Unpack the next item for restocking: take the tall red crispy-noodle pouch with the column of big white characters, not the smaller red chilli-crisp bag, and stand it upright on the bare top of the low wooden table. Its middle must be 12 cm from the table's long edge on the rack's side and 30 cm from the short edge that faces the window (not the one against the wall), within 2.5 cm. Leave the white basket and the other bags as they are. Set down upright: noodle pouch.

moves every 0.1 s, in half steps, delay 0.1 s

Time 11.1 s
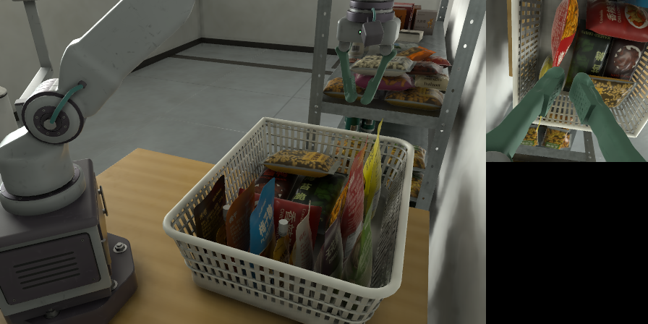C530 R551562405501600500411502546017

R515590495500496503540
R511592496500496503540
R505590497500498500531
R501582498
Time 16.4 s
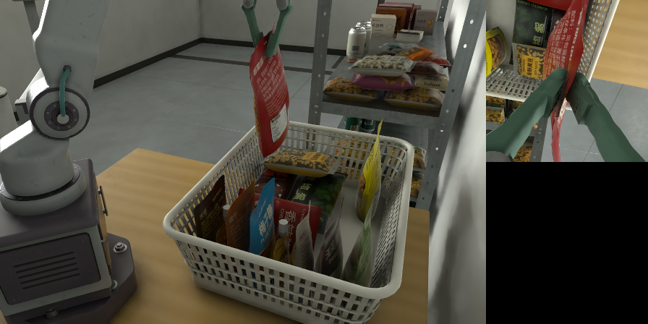C530 R509547432501600499410501543000

R416500562
R416500562
R417506561
R424526556
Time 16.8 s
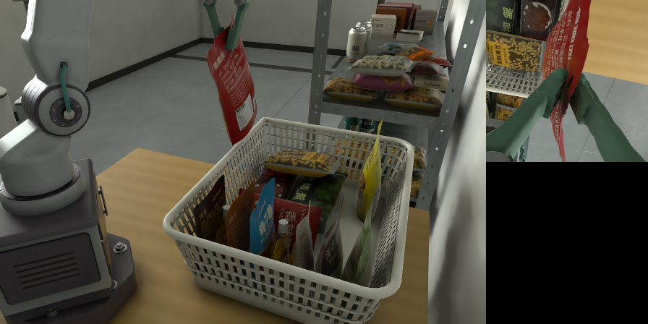C530 R491547445501600499410501543000

R434546548
R445568542
R454586534
R466598523
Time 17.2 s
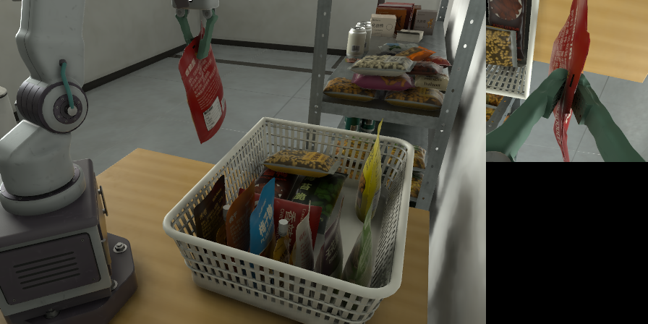C530 R476557455500600499410501543000

R477602517
R486602509
R495596503
R497578500
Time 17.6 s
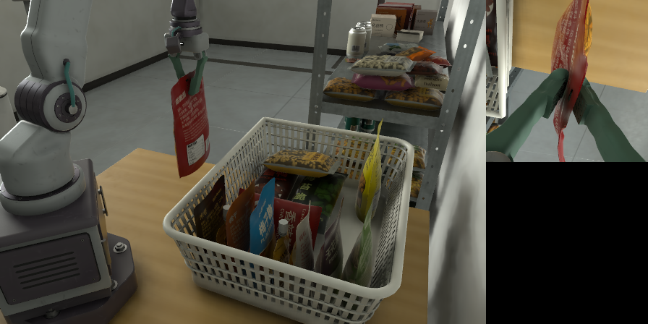C530 R471579459500600499410500543000

R500556500
R500540500
R500530500
R500516500
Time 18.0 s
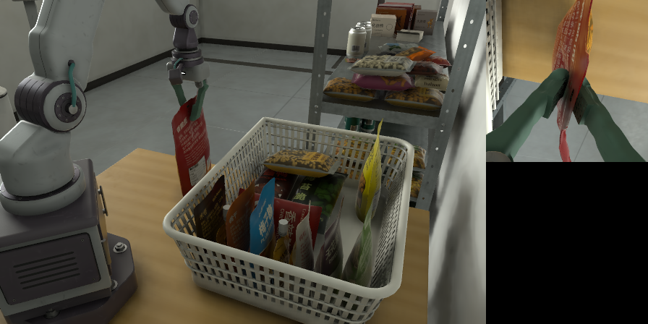C530 R471592459500600500410500543000

R500504500
hold
hold
hold
